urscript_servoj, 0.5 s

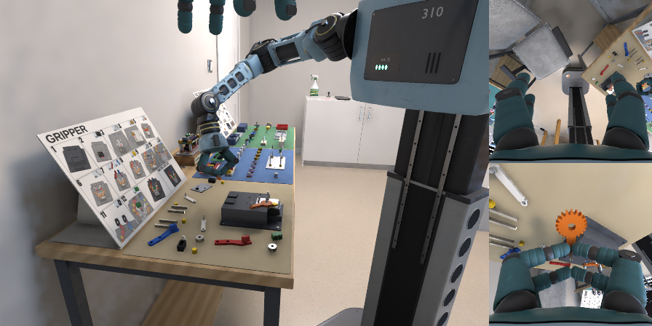R joints 35 83 -64 102 -77 58 15, 377 -346 85, 0 40 -92, -99 12 6, 1, tips 19 -8 109, 19 9 110, -19 7 108, -19 -6 108. L joints 113 10 -92 49 -74 106 -49, 563 87 448, 0 0 -100, 0 -100 0, 112, tips 19 66 131, 19 -66 131, -19 -66 131, -19 66 131. Torso joints 784. Base. Camera 695 350 401, -47 -82 -33, -87 50 0
servoj([0.6114, 1.4442, -1.1141, 1.7875, -1.3405, 1.0085, 0.2703]) # right
rq_move(253) # right
set_thumb([0.019, -0.008, 0.109]) # right
set_index([0.019, 0.009, 0.110]) # right
set_middle([-0.019, 0.007, 0.108]) # right
set_ring([-0.019, -0.006, 0.108]) # right
servoj([1.9710, 0.1764, -1.6040, 0.8539, -1.2917, 1.8558, -0.8588]) # left
rq_move(0) # left
set_thumb([0.019, 0.066, 0.131]) # left
set_index([0.019, -0.066, 0.131]) # left
set_middle([-0.019, -0.066, 0.131]) # left
set_ring([-0.019, 0.066, 0.131]) # left
set_torso([0.784])
set_base([0.000, 0.000, 0.0000])

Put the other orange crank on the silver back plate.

servoj([0.8085, 1.1755, -1.1978, 1.7166, -1.5756, 1.5448, -0.5478]) # right
rq_move(254) # right
set_thumb([0.019, -0.005, 0.107]) # right
set_index([0.019, 0.002, 0.105]) # right
set_middle([-0.019, 0.004, 0.106]) # right
set_ring([-0.019, -0.003, 0.106]) # right
servoj([1.9707, 0.1802, -1.6037, 0.8614, -1.2913, 1.8543, -0.8551]) # left
set_base([0.000, 0.000, 0.0003])
